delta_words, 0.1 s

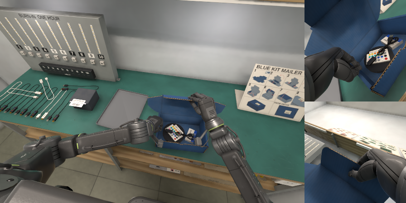R 157 419 365, -38 36 85, -12 -93 34, 0, tips 15 32 104, 18 43 106, 6 41 103, -11 38 102, -23 39 92. L 29 585 317, 13 99 10, -45 14 -88, 0, tips 12 -39 100, 21 -42 105, 3 -39 103, -11 -42 102, -23 -44 92. Base. Head 12 50. Camera 1477, 0 77 64, 100 0 0

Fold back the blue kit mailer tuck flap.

R left 1 down 21 near 6 tipaway 13 tipright 2t503540473i497474485m499494497 L down 3 tipaway 0t498503500i499501500m499497502r500500500l500500500 B500500500
